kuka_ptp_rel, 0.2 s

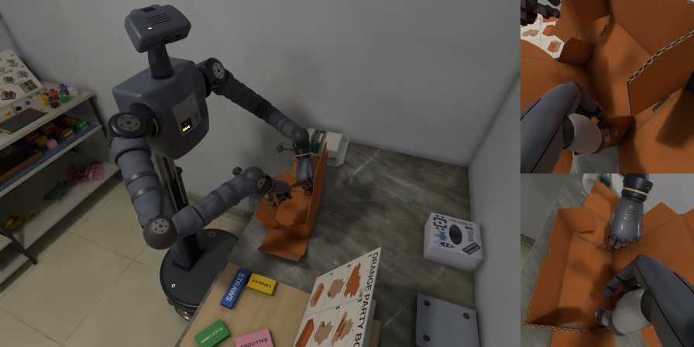R joints 61 37 -77 108 64 -55 -8, 478 -26 1025, 13 -3 -99, 26 97 1, 6, tips 15 31 124, 16 61 125, 6 44 74, -10 40 65, -21 39 59. L joints 26 39 -39 100 56 -58 -58, 534 170 946, 42 13 -90, -13 99 9, 0, tips 16 -41 124, 16 -53 126, 7 -45 63, -10 -42 56, -22 -42 51. Torso joints 845. Base. Camera 794 -743 1875, -35 66 -67, 89 45 -3

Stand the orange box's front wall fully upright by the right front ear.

R: PTP_REL {A1 -0.94, A2 4.09, A3 0.02, A4 3.65, A5 -0.71, A6 1.01, A7 -1.55}
R: GRIP(9.2)
L: GRIP(0.3)
